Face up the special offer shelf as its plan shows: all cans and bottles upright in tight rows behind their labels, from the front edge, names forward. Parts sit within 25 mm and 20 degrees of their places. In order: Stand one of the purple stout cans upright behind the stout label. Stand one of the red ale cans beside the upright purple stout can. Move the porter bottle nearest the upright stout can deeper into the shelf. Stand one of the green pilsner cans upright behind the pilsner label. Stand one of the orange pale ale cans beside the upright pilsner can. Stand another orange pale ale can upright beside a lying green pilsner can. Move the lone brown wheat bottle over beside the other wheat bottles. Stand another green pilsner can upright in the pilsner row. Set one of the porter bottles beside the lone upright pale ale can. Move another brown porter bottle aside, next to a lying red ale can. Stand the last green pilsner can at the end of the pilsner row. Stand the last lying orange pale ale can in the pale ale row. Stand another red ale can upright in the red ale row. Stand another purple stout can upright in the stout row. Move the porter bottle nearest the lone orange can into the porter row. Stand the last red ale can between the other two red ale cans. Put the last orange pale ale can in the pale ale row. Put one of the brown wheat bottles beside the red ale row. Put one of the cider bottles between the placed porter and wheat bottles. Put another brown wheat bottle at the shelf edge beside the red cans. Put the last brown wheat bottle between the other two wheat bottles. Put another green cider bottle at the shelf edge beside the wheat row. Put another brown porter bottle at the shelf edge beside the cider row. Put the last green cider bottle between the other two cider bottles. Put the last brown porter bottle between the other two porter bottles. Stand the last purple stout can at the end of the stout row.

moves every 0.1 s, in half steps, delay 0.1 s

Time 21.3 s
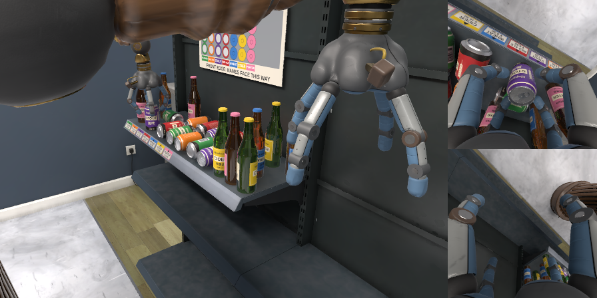C522 R547550367500600500444500583195t500390679i609500679m500609679r391500679e469498300 L421600613504600507406506465077t500549678i549500678m500452678r453500678e322487601

L497496501490444505500i500500501m500499501r499500501
L496498501496458501500e510502501
L496500501498476499500
L496500501500488500500
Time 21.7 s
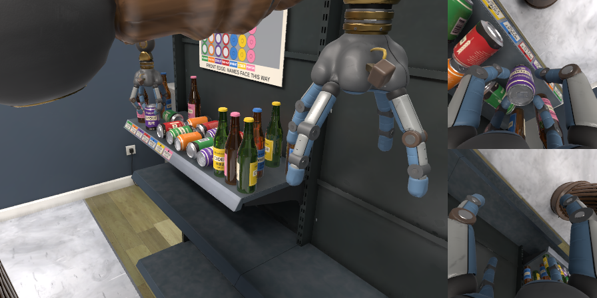C522 R547550367500600500444500583195t500390679i609500679m500609679r391500679e469498300 L420600612500600500426500433078t500549678i549500679m500451679r452500679e324488601

hold
Lm500501499
hold
L498498499
L499498502t500496501i496500500r504500500
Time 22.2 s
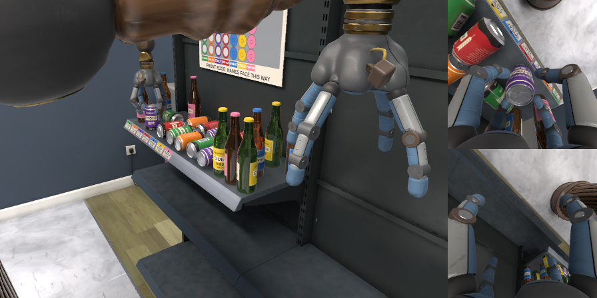C522 R547550367500600500444500583195t500390679i609500679m500609679r391500679e469498300 L420600612500600500428500431078t500549678i548500679m500452679r452500679e325488601

L502498505t500496500
L504498506t500495500i495500500r506500500
Lt500495500i495500500r506500500
Lt500495500i495500500r506500500
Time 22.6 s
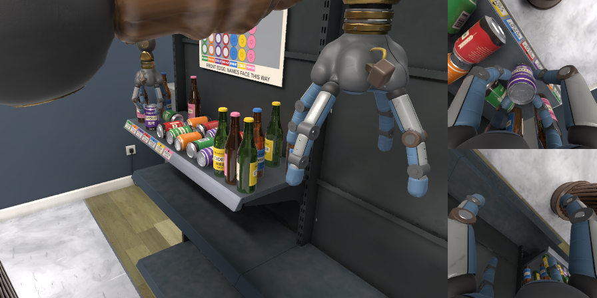C522 R547550367500600500444500583195t500390679i609500679m500609679r391500679e469498300 L421600613500600500428500431073t500544679i544500679m500452679r457500679e325488602

Lt500495500i495500500r506500500
Lt500498500i499500500r501500499
Lt500490496i485500494m500514496r516500493
Lt500480490i469501485m500530488r532500484
Lt500471485i457501475m500541480r544501475
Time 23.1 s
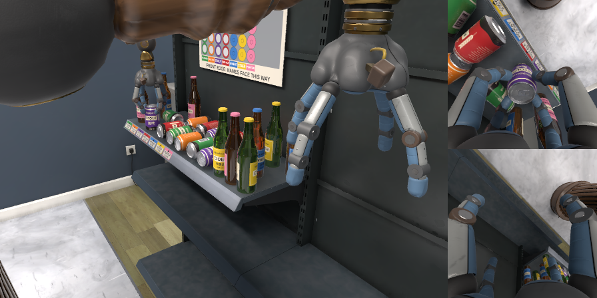C522 R547550367500600500444500583195t500390679i609500679m500609679r391500679e469498300 L421600613500600500428500431066t500540679i541499679m500454678r460500679e325488602

L498490499t500473486m500536482
L498470499r542501476
L495452502500508500500
L492446506500526500500
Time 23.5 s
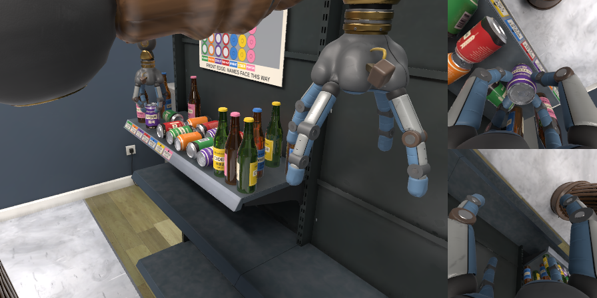C522 R547550367500600500444500583195t500390679i609500679m500609679r391500679e469498300 L422597613500600500428500431059t500537678i540499678m500459677r461499678e325487601

L489458509500546500500e485506499
L485478514500568500500e480530502
L483496519500582500500e487528502
L482508521500584500500e491522501
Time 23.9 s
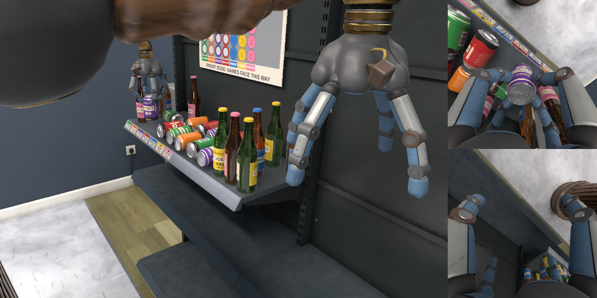C522 R547550366500600500444500583195t500390679i609500679m500609679r391500679e469498300 L420589615500600500408500460059t500537678i540499678m500459677r461499678e320488601

L483518518500576500500e499520502
L489534509500548500500
L495544502500520500500
L496534499
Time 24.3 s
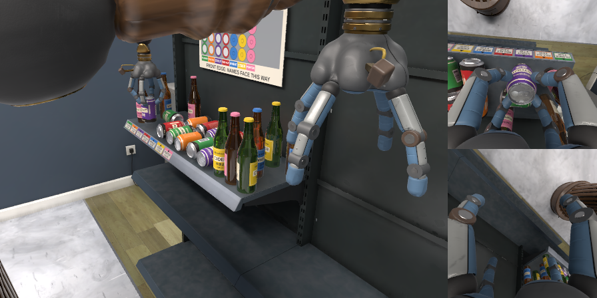C522 R547550367500600500444500583195t500390679i609500679m500609679r391500679e469498300 L417594619500600499401500513059t500537678i540499678m500459677r461499678e318493601

L498520499t500481491i469502485m500526488r531501485
L498508499503500499500t500494498i490501497m500508498r510500497
Lt500501500i501500500m500499500r499500500
Lt500501500m500499500r499500500
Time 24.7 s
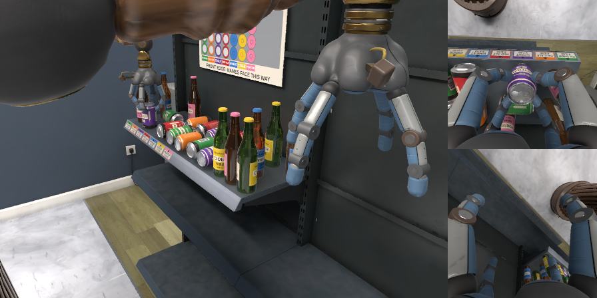C522 R547550367500600500444500583195t500390679i609500679m500609679r391500679e469498300 L417600620500600500401500515060t500538678i540499678m500458677r461500679e319497601

Lt500501500i501500500m500498500r499500500
Lt500501500i501500500m500498500r499500500
Lt500501499r499500499
Lt500501499i501500499
Lm500501499
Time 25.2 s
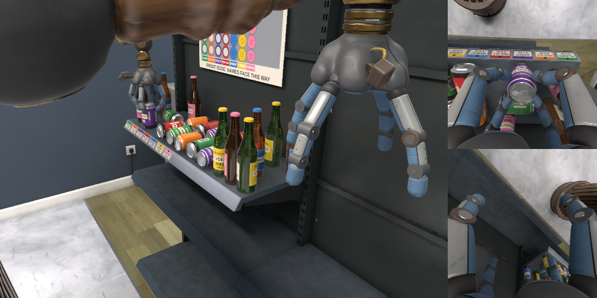C522 R547550367500600500444500583195t500390679i609500679m500609679r391500679e469498300 L417600619500600500401500515067t500541678i543499679m500455677r458500678e319496601

Lm500503500
Lm500504500
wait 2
L498462499t500504501i504500501m500498500r495500501e504478499
L499424497498496499500t500511501i510500501m500489501r489500501e497458497
L508410488494480498500t500517501i515500501m500482501r484500501e501454496
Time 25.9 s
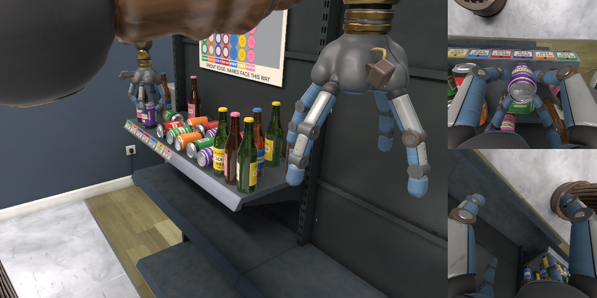C522 R547550367500600500444500583195t500390679i609500679m500609679r391500679e469498300 L417597619500600500401500515065t500542678i544499678m500457677r457500678e318494601

L519420477491462497500t500517500i517501500m500482501r483500500e511464498
L536450464484438497500t500511500e523486502
L548486453478418497500t500506500m500494500e532502505
L554512449475408498500e540504505
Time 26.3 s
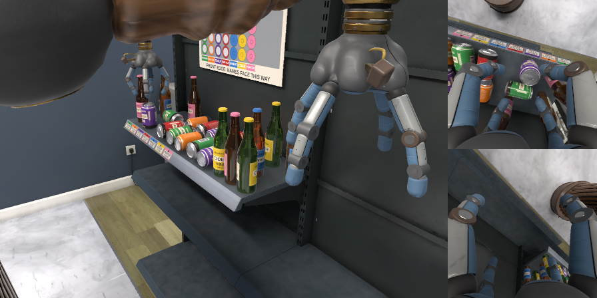C522 R547550367500600500444500583195t500390679i609500679m500609679r391500679e469498300 L422580614503600494401502485103t500562678i561500679m500439679r439500679e319486600

L556522447472406501500e534514505
L554546447471408505500e535540508
L550572447470410507500e542554508
L540580457475428506500e536556506
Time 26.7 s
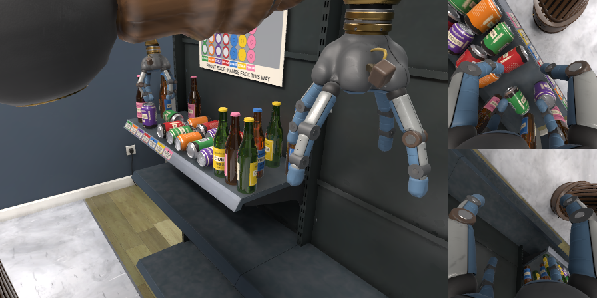C522 R547550367500600500444500583195t500390679i609500679m500609679r391500679e469498300 L435586602511597479435491424107t500564678i564500679m500437679r437500679e327489602

L529570470482450504500e524554504
L515544482489472502500e518538502
L503520492494488500500e506516500
Le506504500
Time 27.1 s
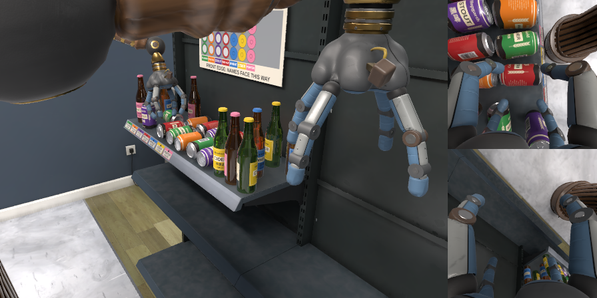C522 R547550367500600500444500583195t500390679i609500679m500609679r391500679e469498300 L442600595517594471472476407107t500564678i564500679m500437679r436500679e332499603

hold
hold
hold
hold
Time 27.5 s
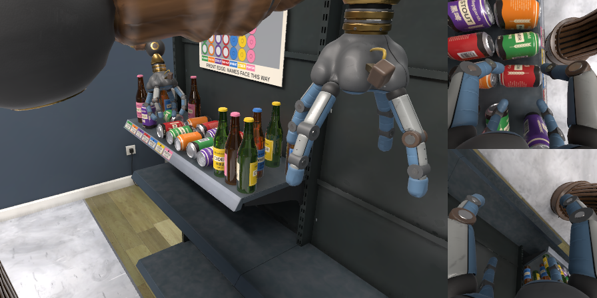C522 R547550367500600500444500583195t500390679i609500679m500609679r391500679e469499300 L442601595517594470473475407107t500564678i564500679m500437679r436500679e332499603

hold
L500514494
L502530488
L505546485
L508554484
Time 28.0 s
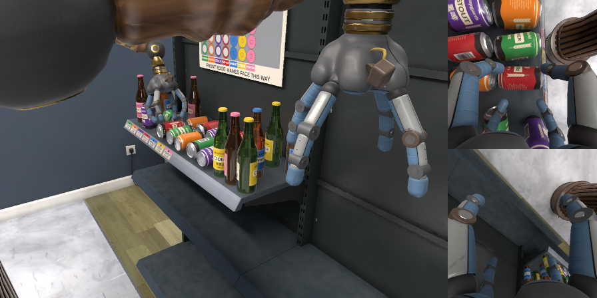C522 R547550367500600500444500583195t500390679i609500679m500609679r391500679e469499300 L443604593518594470473475407107t500564678i564500679m500437679r436500679e333501603

L507544486
L502526494
L496512499
L496504501
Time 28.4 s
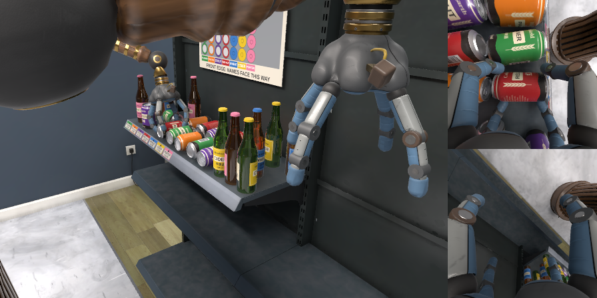C522 R547550367500600500444500583195t500390679i609500679m500609679r391500679e469499300 L445614591517594470473475407107t500564678i564500679m500437679r436500679e336508603

L496504501
L497506501t500498500i497500500m500502500r503500500
L497506501t500492500i492500500m500508500r508500500
L498504499t500495500i495500500m500505500r505500500e511498499
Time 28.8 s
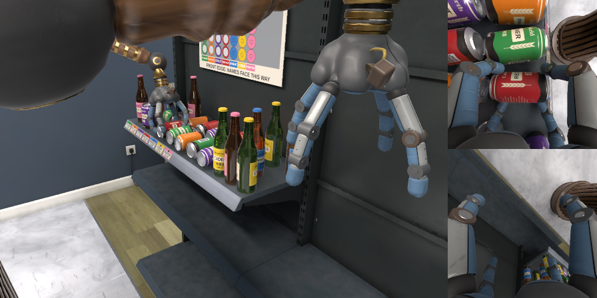C522 R547550367500600500444500583195t500390679i609500679m500609679r391500679e469499300 L445615591518594470473475407107t500563679i564500679m500437679r437500679e336509602

Lt500501500i501499500m500505500r505500500
Lt500499500i498499500m500502500
Lt500494499i492499499m500508499r508501498
Lt500489498i485500497m500513497r513501497
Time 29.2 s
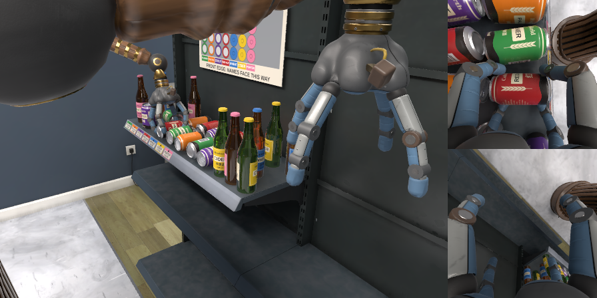C522 R547550367500600500444500583195t500390679i609500679m500609679r391500679e469498300 L445616591517594470473475407099t500561679i561500679m500442679r442499679e337508602

Lt500489497i484500496m500515496r515501496
Lt500491498i487499497m502513497
Li489497498r514503497
Li490496498
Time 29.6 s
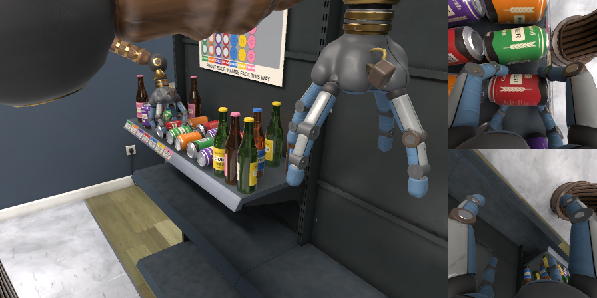C522 R547550367500600500444500583195t500390679i609500679m500609679r391500679e469498300 L445616591517594470473475407091t500556678i555502678m498446678r445498678e337508602

Li490495498m504512497
L498492499
L498464499503500499500
L496430499504500495500i489494498r513505497
L494400500508498490500
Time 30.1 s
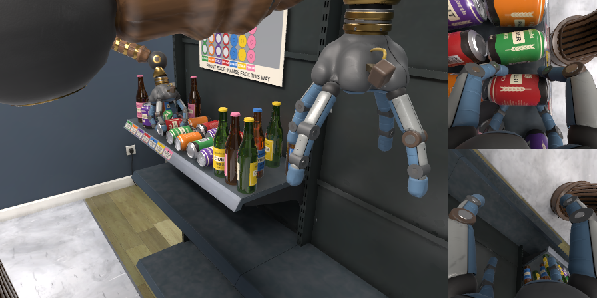C522 R547550367500600500444500583195t500390679i609500679m500609679r391500679e469498300 L445611591518594471473477407091t500556678i555502678m498446678r445498678e336506603

L490392499512496485500e454428497
L491416497515494482500e453438494
L493450495516494478500e454460493
L494478498519496477500i489493497m505512497r513506496e456476493
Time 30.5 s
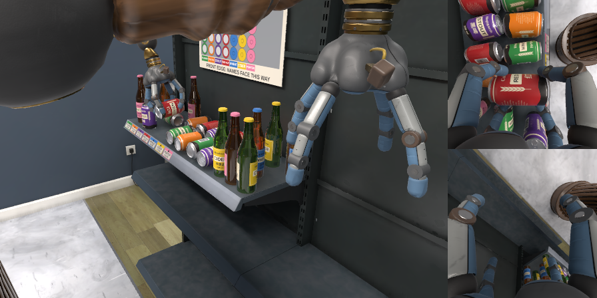C522 R547550366500600500444500583195t500390679i609500679m500609679r391500679e469498300 L444592590530594482475490404091t500556678i555502678m498446678r445498678e325492602

L492494499519494475500e460486493
L491498497520494473500e458490492
L489498494521494476500
L490498492521494476500i490492497m506512497r513507497
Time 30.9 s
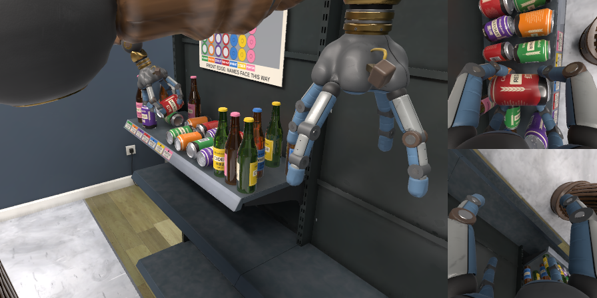C522 R547550367500600500444500583195t500390679i609500679m500609679r391500679e469498300 L444590591548588498479510403091t500556678i555502678m498446678r445498678e315487600

L490500492521494476500
L489502494520494477500
L492500497520494477500
L492500497520494477500e450606479
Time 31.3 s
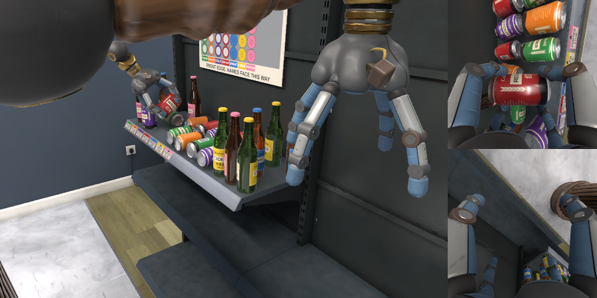C522 R547550367500600500444500583195t500390679i609500679m500609679r391500679e469498300 L443590590562577514486528405091t500556678i555501678m498446678r445498678e303499598

L492500497520492477500i490491497m507512497e450610472
L493502495520492477500e455618463
L494502494522492478500e459616458
L493500495522492478500e463620447
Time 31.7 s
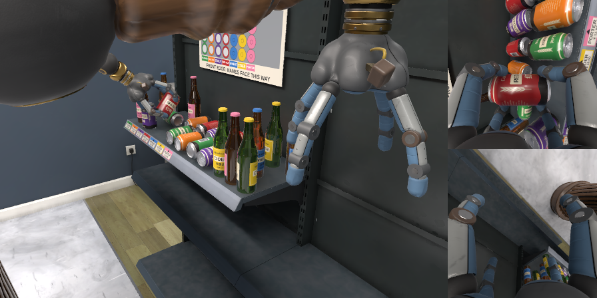C522 R547550367500600500444500583195t500390679i609500679m500609679r391500679e469498300 L442590590573563528497544410091t500556678i555501678m497446678r445498678e292523592

L493500495522492478500e467622438
L493502495522492478500t499492498m508512497r513508497e472614433
L493502495522492478500e477606431
L495502496522492480500e481600426
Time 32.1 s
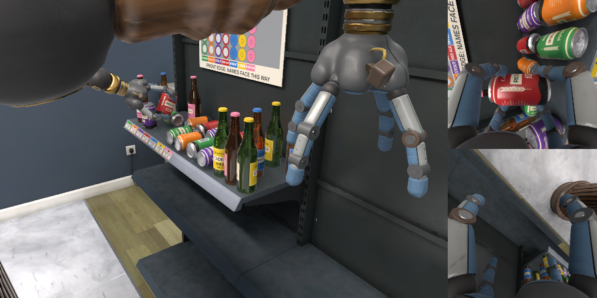C522 R547550367500600500444500583195t500390679i609500679m500609679r391500679e469498300 L442590589579544542511558419091t500556678i555501678m498446678r445499678e284548579

L495500496522492480500e486590425
L495500496519492481500e492566442
L495504496516492484500e500544462
L494520498512494489500t499491498m509511497r513508497e502528475
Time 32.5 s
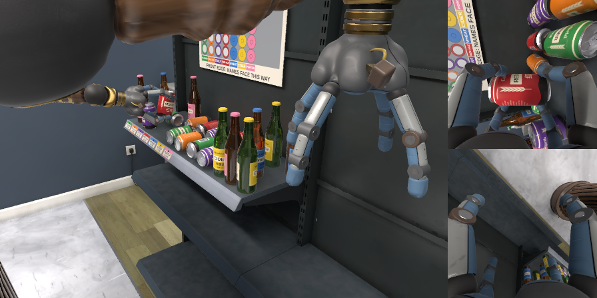C522 R547550367500600500444500583195t500390679i609500679m500609679r391500679e469498300 L441590589581526552524567430091t500556678i555501678m498446678r445499678e280566564

L496538501507496492500e505518487
L496554499504498495500e509506503
L496562499e515492518
L496544501e514486522
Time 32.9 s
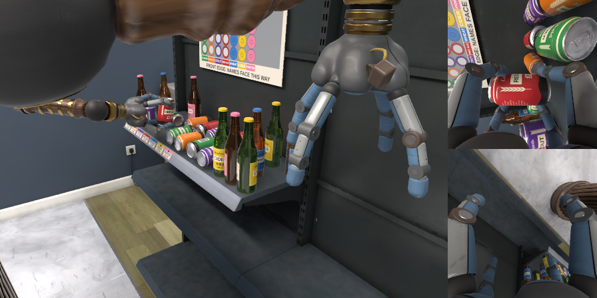C522 R547550367500600500444500583195t500390679i609500679m500609679r391500679e469498300 L441600589581519556529569434091t500556678i555501678m498446678r445499678e281570561

L497520501e512486521
Lt499491498m510511497r513509497
hold
hold
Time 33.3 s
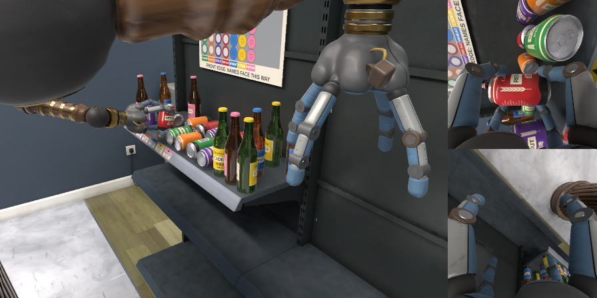C522 R547550367500600500444500583195t500390679i609500679m500609679r391500679e469498300 L441604589581519556529569434091t500556678i555501678m498446678r445499678e283568564

hold
L496508501
L496520501
L496524499
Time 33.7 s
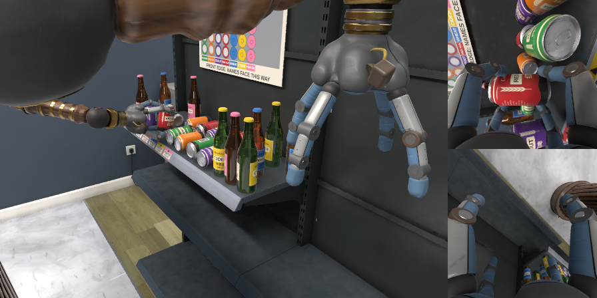C522 R547550367500600500444500583195t500390679i609500679m500609679r391500679e469498300 L441606589581519556529569434091t500556678i555501678m498446678r445499678e283568564

L496522499500502500500t499494498i492496498m507509498r509504498
L496512501t500498500i497498500m503503500r503502500
L496502501t500501500i501500500m500499500r499500500
Lt500501500m500498500r499500500
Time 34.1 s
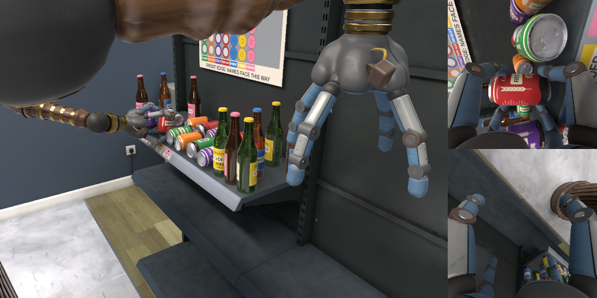C522 R547550367500600500444500583195t500390679i609500679m500609679r391500679e469498300 L441610589581519555528570434092t500558678i555503678m497446678r444499678e283571562

Lt500501500i502498500m501498500r499500500
hold
Lt500502500i503499500m501497500r498501500
L497498501t500505500i506499500m501493500r494501500
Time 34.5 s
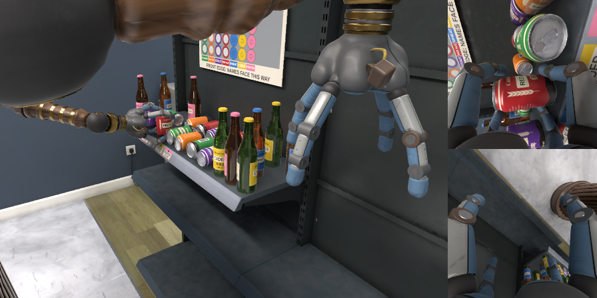C522 R547550367500600500444500583195t500390679i609500679m500609679r391500679e469498300 L441610589581519555528570434096t500559678i557501678m498444678r442498679e283570562

L497494501m501493500
L497490501496498505500i505499500m502495500
L496490501492498512500i503499501m501498501
L496488501486500521500m501499501e524434572
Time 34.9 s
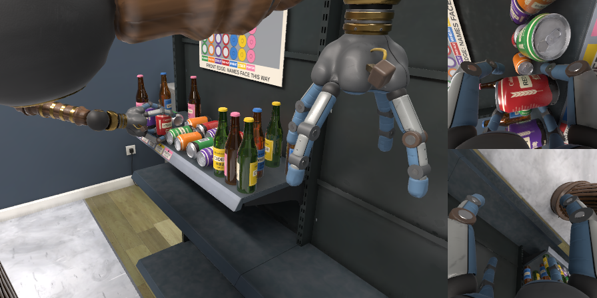C522 R547550367500600500444500583195t500390679i609500679m500609679r391500679e469498300 L441608589580523555527569433107t500564678i563500678m499437678r437499679e283569563

L496486501479500529500
L498486499476500534500
L498486499475500536500e562386591
L498484499474500538500e570376585
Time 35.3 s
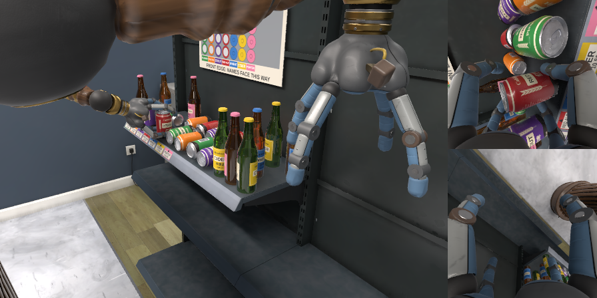C522 R547550367500600500444500583195t500390679i609500679m500609679r391500679e469498300 L440607589573548550512562423108t500564678i564500679m500436679r437499679e290552580

L498484499474500538500e574374574
L498484499474500538500t500497500i496500500m500504500r504501500e580374562
L498484499474500540500t500491500i490500500m500510500r509501500e584376550
L500482500474500540500t500488500i488500500m500512500r512500500e586374540
